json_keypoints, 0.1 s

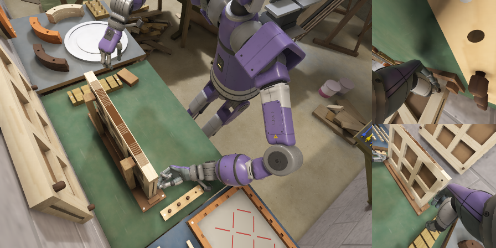R 458 -181 252, 0 0 -100, 81 58 0, 44, tips 15 17 124, 24 76 125, 7 76 125, -10 40 66. L 446 339 54, 99 17 0, -13 78 62, 0, tips 16 -47 123, 24 -53 126, 5 -45 123, -10 -41 60. Base. Camera 558 517 927, -33 -40 -85, -90 42 15
{"right": {"points": [457.9, -181.4, 371.6, 431.6, -199.7, 251.5, 484.0, -162.4, 251.6], "thumb": [15.2, 17.0, 124.1], "index": [23.6, 76.3, 124.8], "middle": [6.7, 76.4, 124.9], "ring": [-9.8, 40.3, 65.6]}, "left": {"points": [327.7, 318.7, 54.5, 444.6, 347.2, 60.2, 447.3, 331.7, 47.8], "thumb": [16.1, -46.9, 122.7], "index": [24.0, -53.3, 125.7], "middle": [5.5, -45.2, 122.8], "ring": [-9.7, -41.1, 60.2]}, "base": [0.0, 0.0, 0.000]}

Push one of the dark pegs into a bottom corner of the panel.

{"right": {"points": [458.4, -181.7, 370.9, 431.8, -200.1, 250.9, 484.7, -162.6, 250.9], "thumb": [15.3, 17.0, 124.1], "index": [23.5, 76.9, 124.8], "ring": [-9.9, 40.8, 64.9]}, "left": {"points": [306.9, 310.1, 56.1, 423.1, 341.7, 58.5, 425.9, 325.9, 46.6], "thumb": [15.1, -43.9, 122.7], "index": [23.0, -53.2, 124.7], "middle": [6.5, -52.2, 123.8], "ring": [-9.7, -41.1, 62.2]}, "base": [0.2, 0.0, 0.000]}
